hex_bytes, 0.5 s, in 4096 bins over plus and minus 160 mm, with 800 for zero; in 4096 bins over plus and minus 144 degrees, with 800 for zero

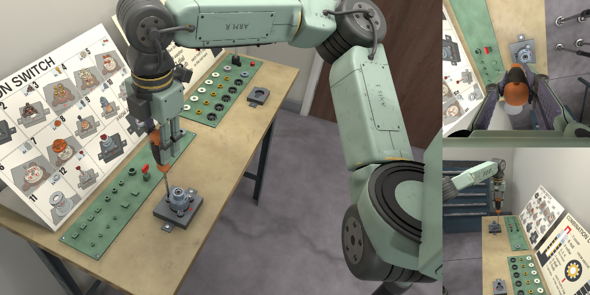R -98 444 443, 0 100 0, 80 0 -59, 30. Base. Camera 1457, 2 71 71, 100 -4 0

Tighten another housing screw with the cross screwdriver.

8008017938027FF649D2F800800800
